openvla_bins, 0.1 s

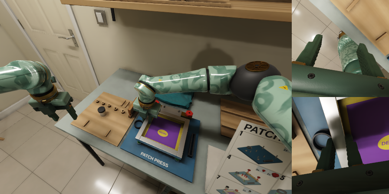R 6 113 567, 1 71 70, 91 28 -30, 20. L -332 83 480, -1 70 71, 99 -7 8, 63. Base. Camera 549, 0 -71 -71

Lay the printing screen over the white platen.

128 128 128 128 128 128 80 128 128 128 128 128 128 147 128 128 128
